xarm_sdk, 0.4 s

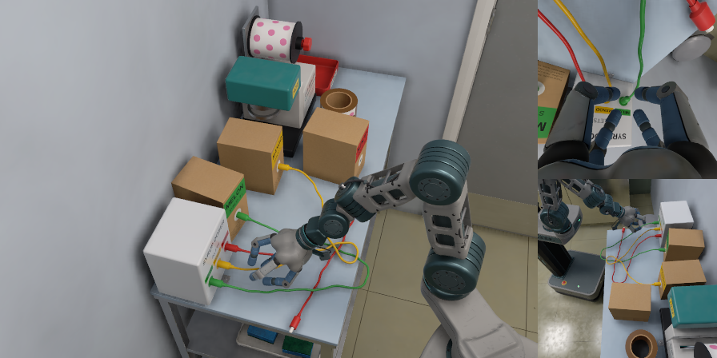R 598 90 900, 54 43 -72, -9 88 46, 38, tips 0 -29 157, 29 0 157, 0 28 157, -28 0 157. Camera 108 650 2089, 41 -52 -75, -82 -57 -5
arm.set_servo_cartesian([598.3, 89.5, 900.0, 147.4, 31.0, 167.8])
arm.set_gripper_position(202)
arm.move_thumb(0.0, -29.0, 157.2)
arm.move_index(29.2, 0.0, 157.5)
arm.move_middle(0.0, 28.1, 157.1)
arm.move_ring(-28.2, 0.0, 157.3)

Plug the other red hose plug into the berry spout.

arm.set_servo_cartesian([563.7, 90.3, 894.1, 149.6, 29.5, 186.4])
arm.move_thumb(0.0, -29.1, 157.1)
arm.move_index(29.1, 0.0, 157.5)
arm.move_middle(0.0, 28.8, 157.3)
arm.move_ring(-28.6, 0.0, 157.4)
